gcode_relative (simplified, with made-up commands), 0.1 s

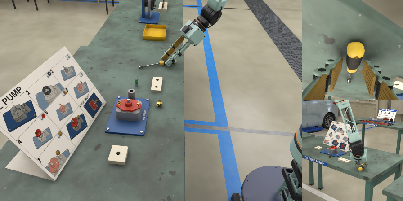R 733 -485 32, 64 30 -71, -42 91 0, 49. Camera 714 712 691, 7 -77 -63, -99 -10 2

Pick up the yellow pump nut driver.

G91 G1 X0.0 Y0.0 Z0.0 A0.0 B0.0 C0.0 S9.4
